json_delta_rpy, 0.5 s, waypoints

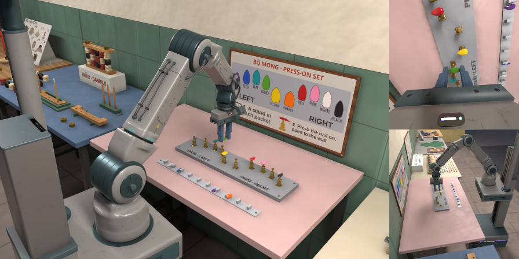R 590 165 920, 0 0 -100, -100 0 0, 28. Base. Camera -279 -731 1581, 56 69 -45, 78 -63 1

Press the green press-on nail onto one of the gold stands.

{"arm": {"position": {"x": 7.2, "y": 14.4, "z": -26.5}, "rotation": {"roll": 0.2, "pitch": -0.1, "yaw": 8.8}, "grip": 0.00}, "base": {"forward": 0.1, "left": 0.0, "turn_left": 0.0}}
